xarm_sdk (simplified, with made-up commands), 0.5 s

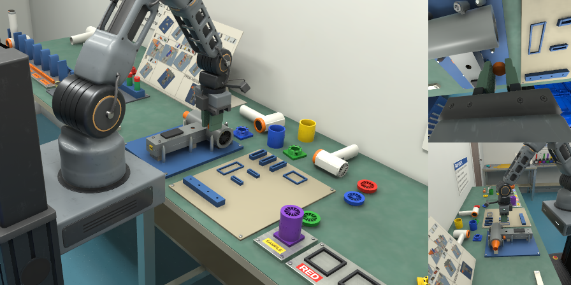R 477 41 102, 0 0 -100, -11 -99 0, 22. Base. Camera -519 -899 787, 64 60 -48, 70 -72 4
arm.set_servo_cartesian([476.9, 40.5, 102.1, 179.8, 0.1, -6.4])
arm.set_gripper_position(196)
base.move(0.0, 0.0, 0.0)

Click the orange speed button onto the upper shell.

arm.set_servo_cartesian([475.3, 112.9, 86.2, 180.1, 0.1, -6.4])
arm.set_gripper_position(0)
